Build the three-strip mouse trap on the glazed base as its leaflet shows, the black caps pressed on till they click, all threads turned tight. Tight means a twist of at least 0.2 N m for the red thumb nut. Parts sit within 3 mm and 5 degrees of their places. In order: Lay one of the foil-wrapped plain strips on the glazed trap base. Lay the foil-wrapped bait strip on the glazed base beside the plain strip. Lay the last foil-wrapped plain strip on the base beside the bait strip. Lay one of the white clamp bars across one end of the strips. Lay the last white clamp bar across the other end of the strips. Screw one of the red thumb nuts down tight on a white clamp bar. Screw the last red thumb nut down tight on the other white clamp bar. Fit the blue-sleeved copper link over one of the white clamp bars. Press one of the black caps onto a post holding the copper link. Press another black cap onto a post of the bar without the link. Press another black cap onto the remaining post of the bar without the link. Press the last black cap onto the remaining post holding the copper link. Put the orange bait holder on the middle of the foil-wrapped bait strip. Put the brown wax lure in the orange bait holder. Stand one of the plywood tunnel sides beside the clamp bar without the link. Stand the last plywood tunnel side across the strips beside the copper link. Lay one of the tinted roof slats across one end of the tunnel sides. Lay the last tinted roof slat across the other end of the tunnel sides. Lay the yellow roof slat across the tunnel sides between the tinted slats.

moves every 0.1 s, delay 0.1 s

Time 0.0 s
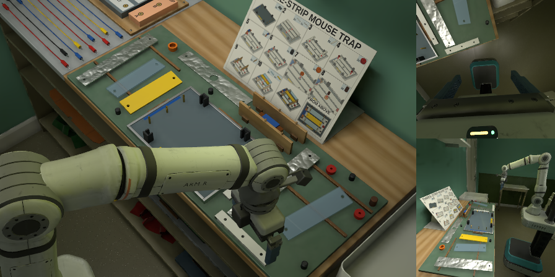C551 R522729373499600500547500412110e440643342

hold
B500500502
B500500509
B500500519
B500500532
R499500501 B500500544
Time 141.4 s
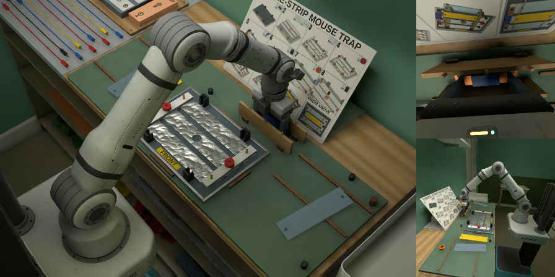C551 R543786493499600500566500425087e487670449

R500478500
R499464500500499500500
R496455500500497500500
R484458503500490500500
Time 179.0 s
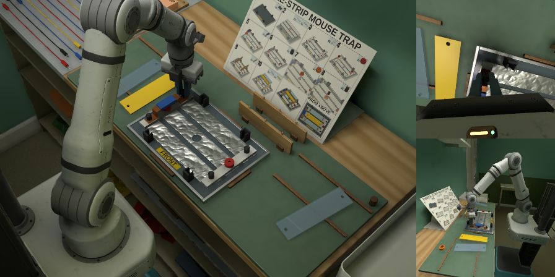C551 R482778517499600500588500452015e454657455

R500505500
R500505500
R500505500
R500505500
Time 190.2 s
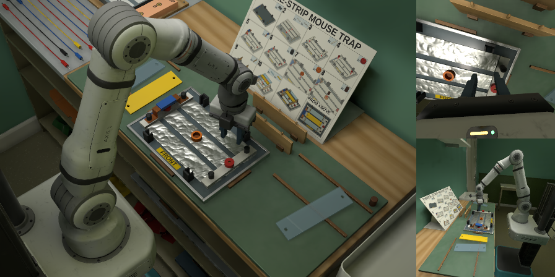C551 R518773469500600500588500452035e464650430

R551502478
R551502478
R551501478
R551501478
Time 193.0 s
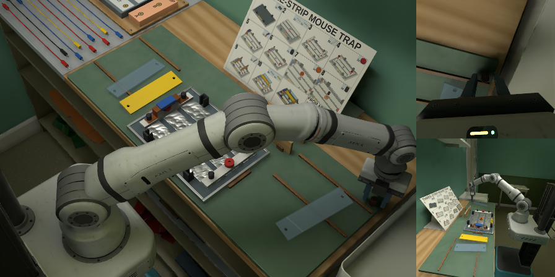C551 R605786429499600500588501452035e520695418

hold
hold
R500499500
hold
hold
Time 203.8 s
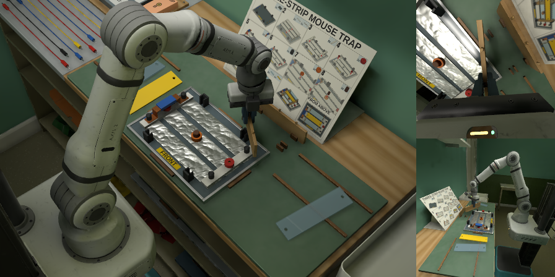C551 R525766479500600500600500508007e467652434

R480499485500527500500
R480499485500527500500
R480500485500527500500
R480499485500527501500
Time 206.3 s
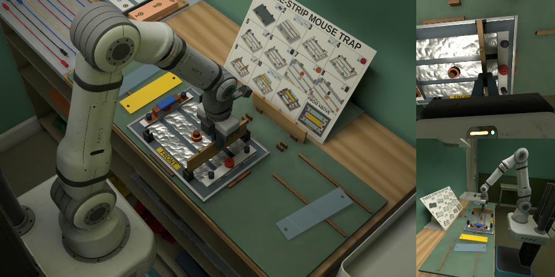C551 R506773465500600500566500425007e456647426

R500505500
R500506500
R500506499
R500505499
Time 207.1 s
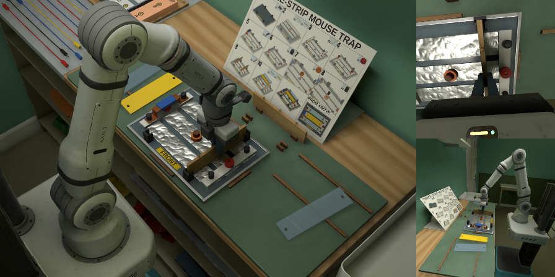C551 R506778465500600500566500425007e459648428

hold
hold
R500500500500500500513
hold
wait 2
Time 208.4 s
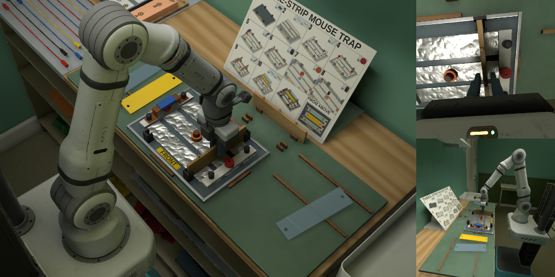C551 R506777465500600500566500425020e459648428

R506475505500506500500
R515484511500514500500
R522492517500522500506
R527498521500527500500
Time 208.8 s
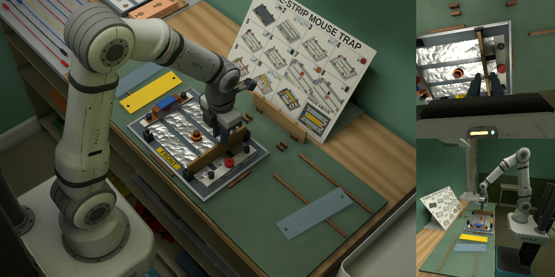C551 R508767467500600500558500419020e455646425

R528500522500529500500
R528500522500530500500
R528501522500530500500
R529501522500529500500
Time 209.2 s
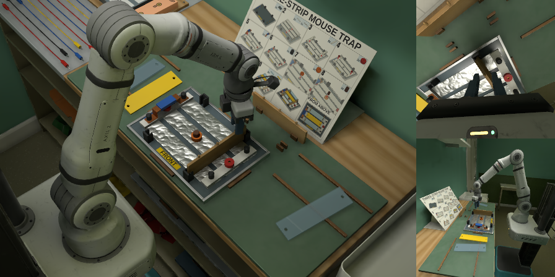C551 R520766475500600499521499402026e463650431

R529501522501529500500
R529500522501529500500
R528500522500529500500
R528501522500529499500
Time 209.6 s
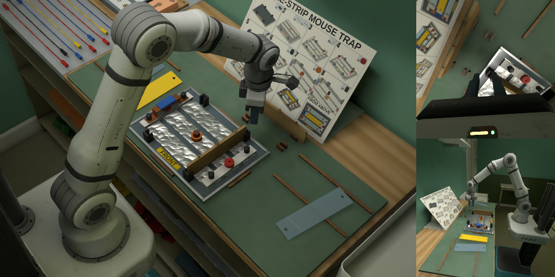C551 R532767485499600500478499402026e472656438

R528501522500529499500
R527502521501528500500
R525503519501526500500
R519507515500520499500
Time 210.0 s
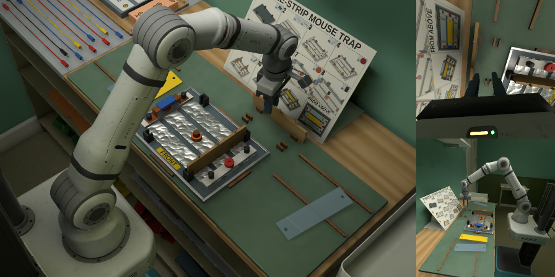C551 R544767493499600500441499420026e481663445

R512508510500513499500
R505506505500506500500
hold
hold
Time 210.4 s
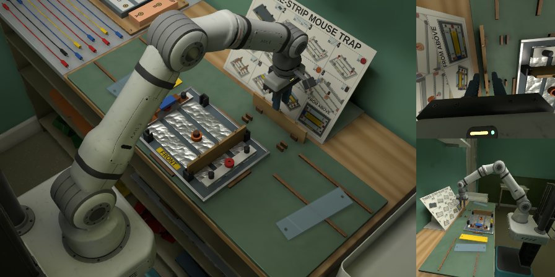C551 R550770498499600499425499434026e485669448

hold
hold
R500508499
R500517499
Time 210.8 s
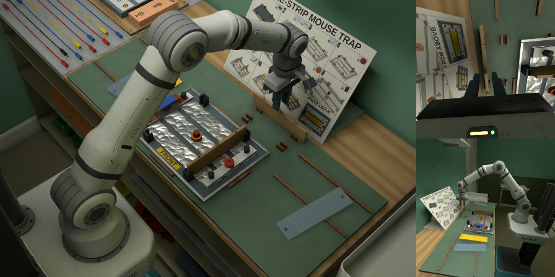C551 R550770498499600499425499434026e486669448

R500524500
R499524500
R499520500
R499514500
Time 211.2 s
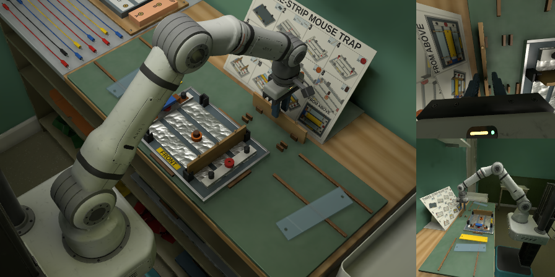C551 R550778498499600499425499434026e488672450

R500508500
hold
hold
R500499499500500499474
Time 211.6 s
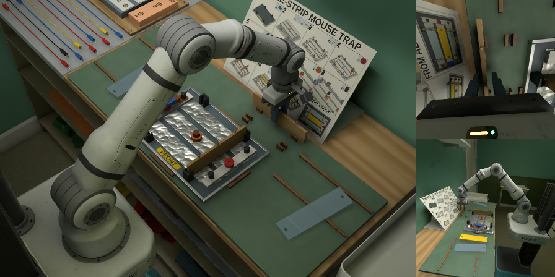C551 R550783498499600499425499434026e489673451

hold
hold
hold
hold
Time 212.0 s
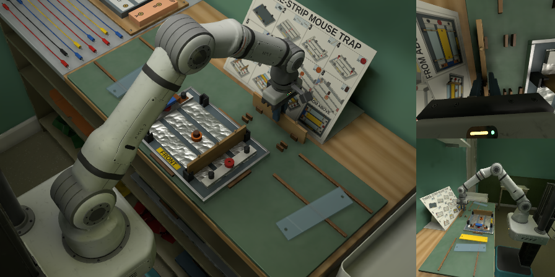C551 R550782498500600499425500434008e489673451

hold
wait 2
R500493500
R498486500500499500500
R492482500500495500500
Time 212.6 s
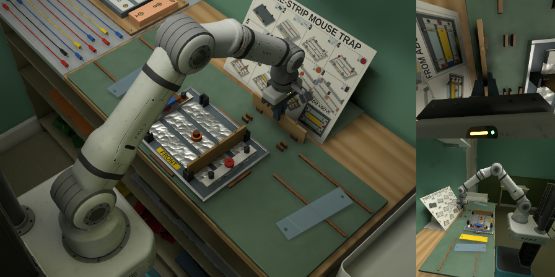C551 R550782498500600499425499434007e489672451

R484482500500490500500
R469484499500481501500
R459488499500475501500
R453492499500472501500
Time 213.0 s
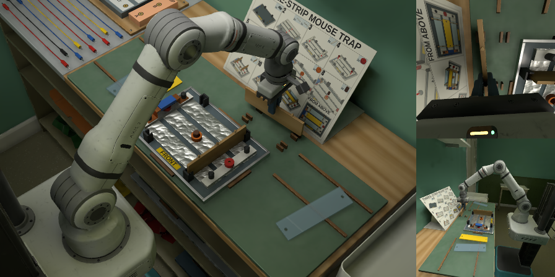C551 R544775498500600500435500424007e483667449

R453493499500471500500
R453493499500471500500
R453493499499471501500
R453493499499472501500
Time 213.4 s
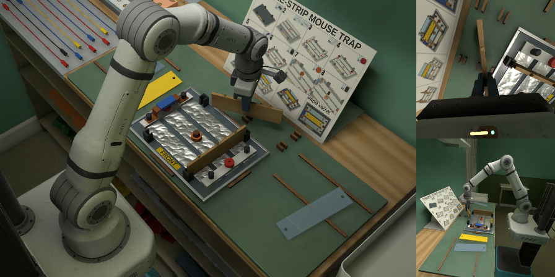C551 R524772498500600500472500404007e471658445

R453493499500471501500
R453493499500471501500
R453493499500471500500
R453493499500472500500
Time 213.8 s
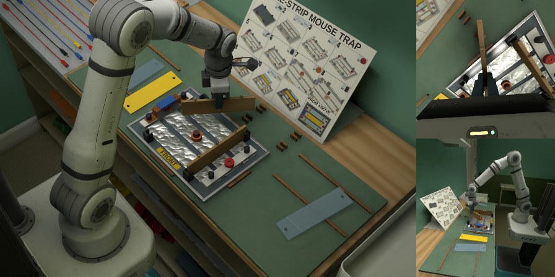C551 R504769498500600499514499401007e460652442

R453493499500472501500
R456496499500473501500
R461499499500476501500
R472504500500483501500
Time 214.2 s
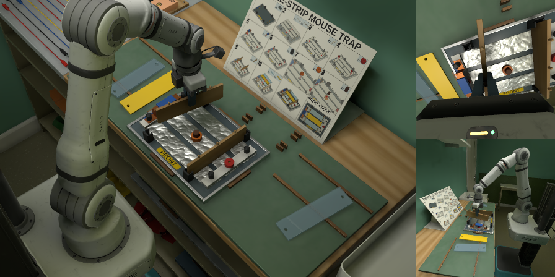C551 R485767498500600499552500415007e450648437

R484509500500490501500
R494508500
R499503500500499500500
hold
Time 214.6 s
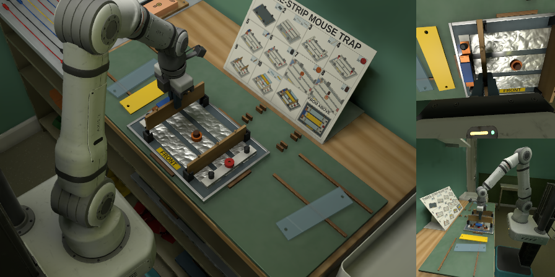C551 R477769498499600499566500425007e447648437

hold
hold
R500501499
R500503499
R500504500
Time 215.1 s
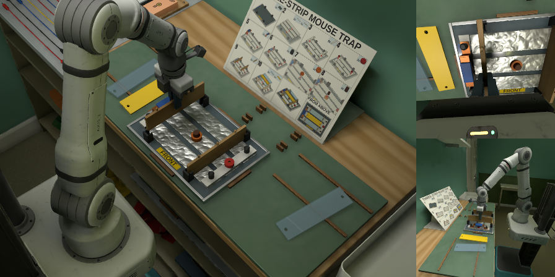C551 R477770498499600499566500425007e447648438

R500505500
R500505500
R500505500
R500505500
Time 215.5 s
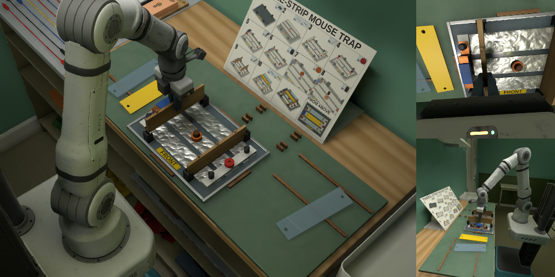C551 R477772498499600499566500425007e448648439

R500505499
R500505499
R500505500
R500505500
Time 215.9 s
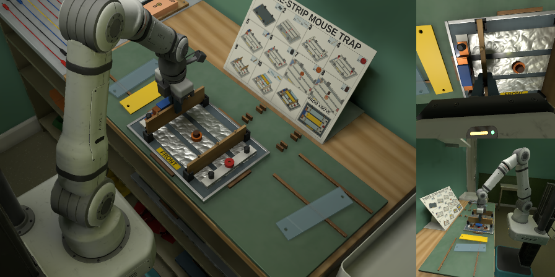C551 R477774498499600499566500425007e448649440

R500505500
R500505499
R500505500
R500505500
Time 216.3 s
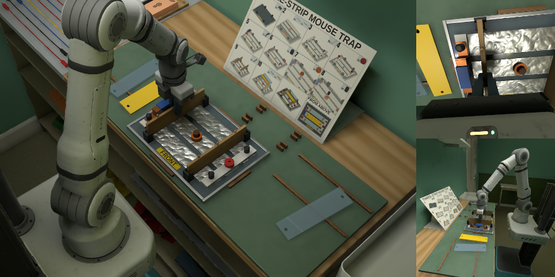C551 R477776498499600499566500425007e449650442

R500505500
hold
hold
hold
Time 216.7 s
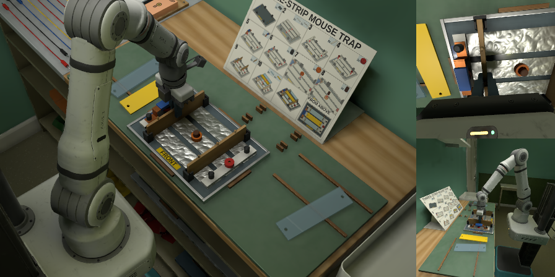C551 R477778498499600499566500425007e450650443

R500500500500500500513
hold
hold
hold
hold
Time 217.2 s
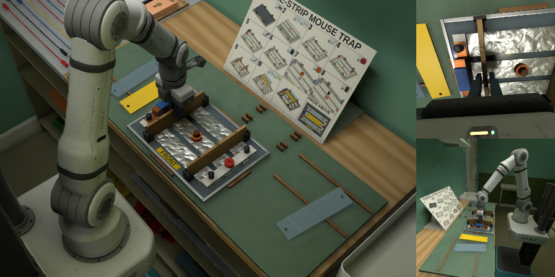C551 R477778498499600499566500425020e450650443

hold
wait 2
R500489500
R500479500
R498471503
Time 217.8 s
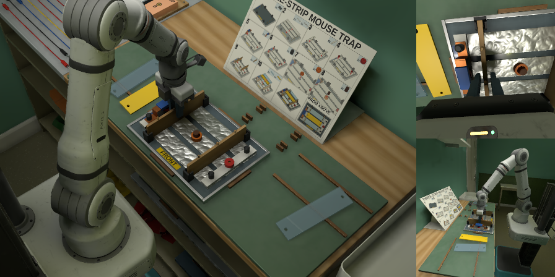C551 R477775498499600499566500425020e449650442

R494472507500499500540
R485482520499499501540
R474494531499498501540
R468505540499497501540
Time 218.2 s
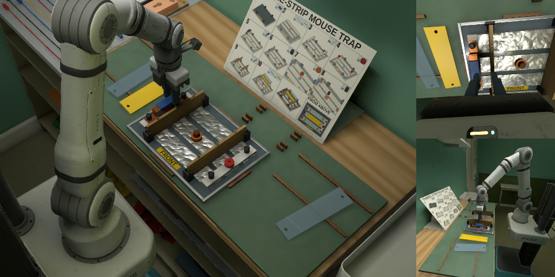C551 R473766503499600499567500426031e446648438

R466510541499497501539
R466513541499498501500
R466514540500498501500
R466514540500497502500
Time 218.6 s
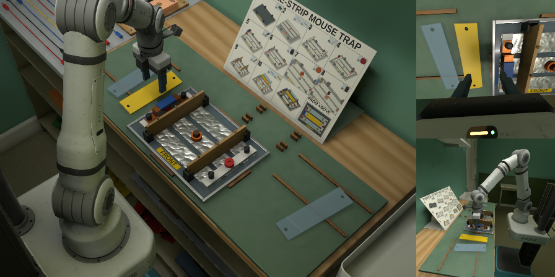C551 R459770520498600497570499428067e443653451

R467513540500497502500
R469514539500498501500
R471515534500498501500
R479514524500498501500
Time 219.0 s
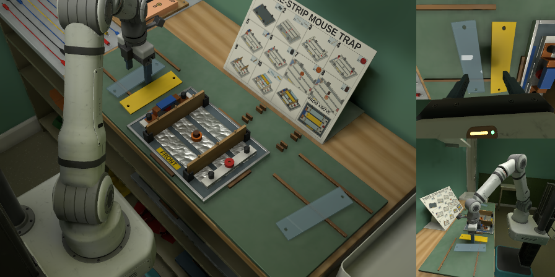C551 R446776537497600496572499431074e439661465

R488513515
R495508507
hold
hold
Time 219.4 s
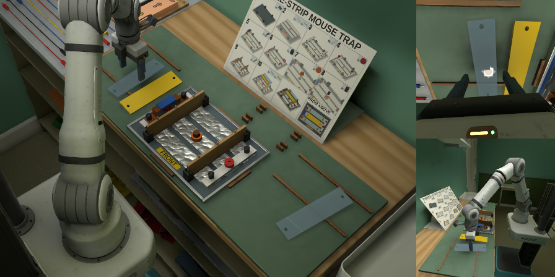C551 R442781543496600496573500432074e437666472

hold
hold
R501509499
R501517499
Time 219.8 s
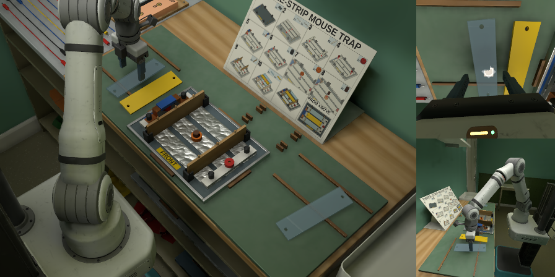C551 R442781543496600496573500432074e437666472

R500519499
R500514500
R500508500
R500503500
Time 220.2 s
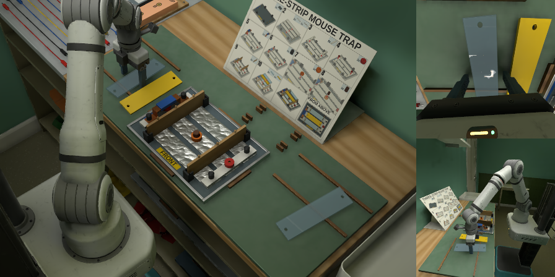C551 R442788543496600496573500432074e437669475

hold
R500499500500500500470
hold
R500500500
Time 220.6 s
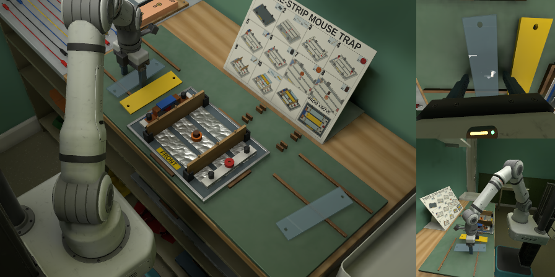C551 R442788543496600496573500432074e438669475

hold
hold
hold
hold
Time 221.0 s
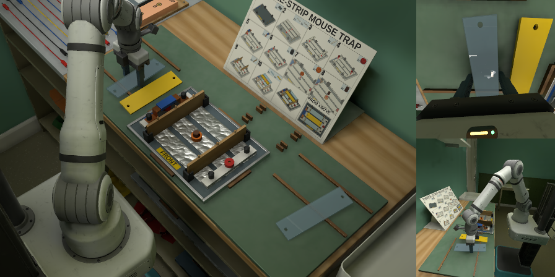C551 R442788543496600496573500432055e438669475

hold
R500489499
R501478497500498500500
R506466489500494500500
R512461480501488500500
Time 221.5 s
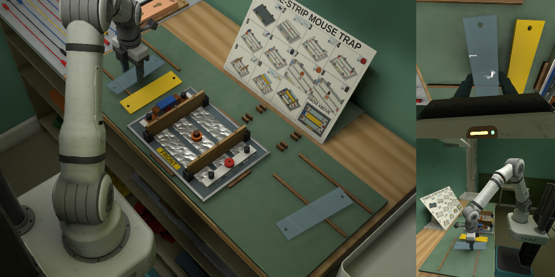C551 R442782542496600496575500433055e437667473

R518463469501482500500
R522472461501478500500
R524481456501476500500
R526487454501474500500
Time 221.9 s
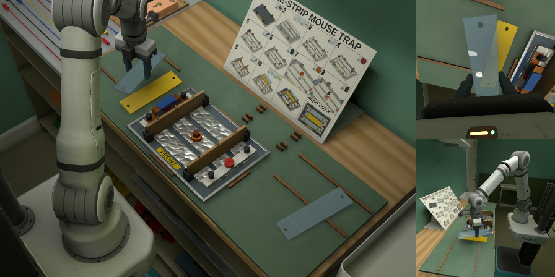C551 R450769528497600497590502456055e439657458

R526492452501473500500
R527496452500473500500
R527499452500473499500
R527500452501473499500
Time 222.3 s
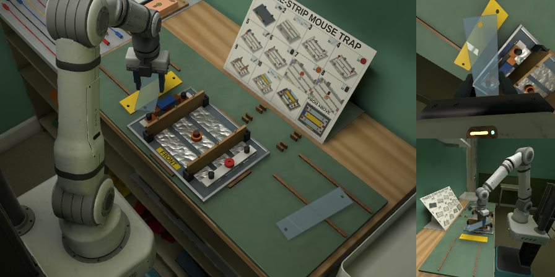C551 R460766508497600498600503493055e441649443

R527500452501473499500
R527500452500473499500
R527500452500473499500
R526500453500473499500
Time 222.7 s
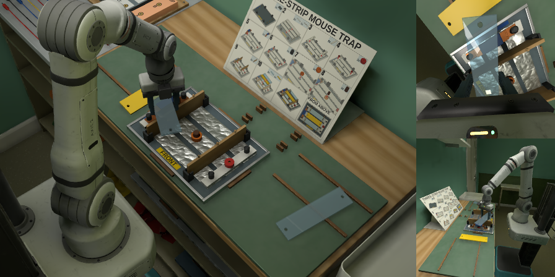C551 R471766488498600499595502532055e442645429

R525500456500475499500
R522501462500478499500
R515502474500485499500
R508503485500492499500
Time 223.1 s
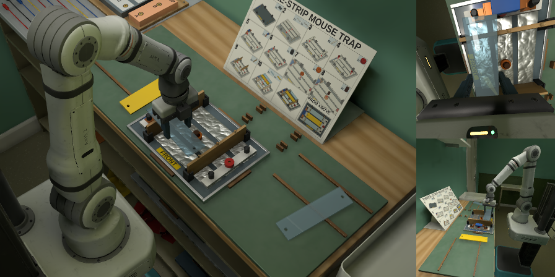C551 R480767470499600500579501562055e441643419

R503503494
R501501499500499500500
hold
hold
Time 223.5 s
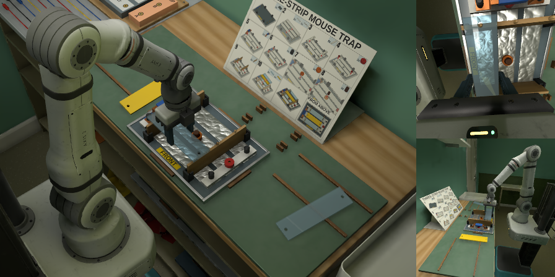C551 R481767468500600499576501565055e441643418

hold
R500501501
R500503501500499500500
R500504501
R500505500
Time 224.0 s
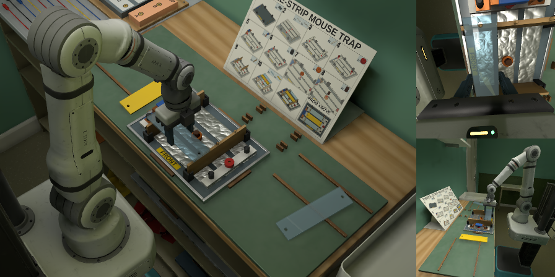C551 R481768468500600499575501566055e441643418

R500505500
R500505500
R500505500
R500505500
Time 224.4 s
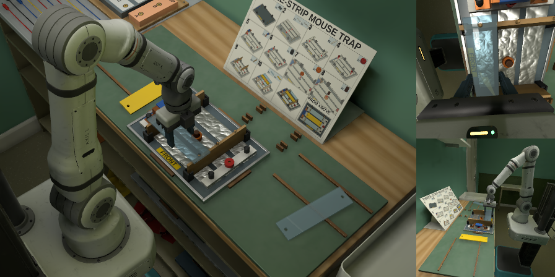C551 R481771468500600499575501566055e443643420

hold
hold
hold
R500500500500500500513
hold
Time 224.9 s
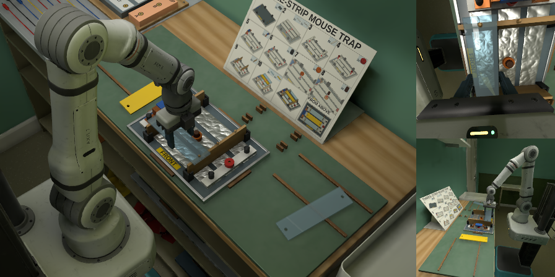C551 R481772468500600499575501566055e443643421

hold
hold
hold
hold
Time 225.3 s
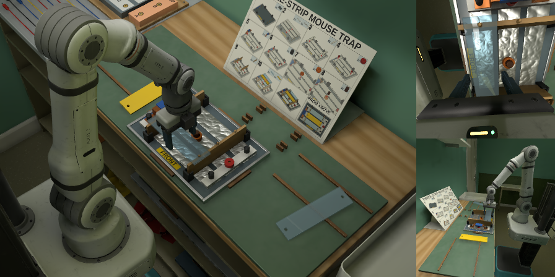C551 R481772468500600499575501566068e443643421

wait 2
R502490498500502500500
R508480496500505500506
R522479488501513499500
R537486480501521499500
